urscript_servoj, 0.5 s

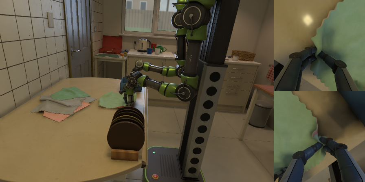R joints 5 -17 115 33 -74 124, 395 -191 814, 0 0 -100, -66 -75 0, 0, tips 0 0 144, 12 9 149, -12 15 143. L joints -31 -9 105 12 -56 162, 407 1 795, 1 -2 -100, 69 -72 2, 0, tips 0 3 146, 12 -10 147, -12 -10 147. Torso joints 656. Base. Camera 305 1119 1342, 3 -93 -36, -100 -6 6
servoj([0.0884, -0.3001, 2.0054, 0.5704, -1.2933, 2.1693]) # right
rq_move(255) # right
set_thumb([0.000, 0.000, 0.144]) # right
set_index([0.012, 0.009, 0.149]) # right
set_middle([-0.012, 0.015, 0.143]) # right
servoj([-0.5410, -0.1654, 1.8316, 0.2092, -0.9732, 2.8251]) # left
rq_move(255) # left
set_thumb([0.000, 0.003, 0.146]) # left
set_index([0.012, -0.010, 0.147]) # left
set_middle([-0.012, -0.010, 0.147]) # left
set_torso([0.656])
set_base([0.000, 0.000, 0.0000])

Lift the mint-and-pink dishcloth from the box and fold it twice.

servoj([0.0533, -0.2982, 2.1019, 0.5301, -1.3394, 2.2638]) # right
set_thumb([0.000, 0.020, 0.130]) # right
set_index([0.012, -0.017, 0.136]) # right
set_middle([-0.012, 0.012, 0.142]) # right
servoj([-0.5207, -0.1695, 1.9568, 0.2042, -1.1059, 2.8336]) # left
set_thumb([0.000, -0.021, 0.130]) # left
set_index([0.012, 0.009, 0.138]) # left
set_middle([-0.012, 0.008, 0.138]) # left
